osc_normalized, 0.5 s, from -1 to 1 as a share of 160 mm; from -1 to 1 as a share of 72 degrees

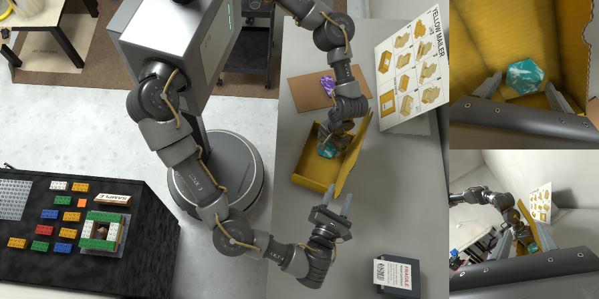R 582 -202 1051, 9 100 0, 94 -8 -32, 51. L 525 47 837, 1 0 -100, -83 55 -1, 89. Base. Camera 441 -595 2101, -21 36 -91, 93 36 -7

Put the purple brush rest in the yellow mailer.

[0.000, 0.000, 0.000, 0.000, 0.000, 0.000, 0.08, -0.097, 0.376, 0.400, 0.000, 0.002, 0.219, -0.38, 0.000, 0.000, 0.000]
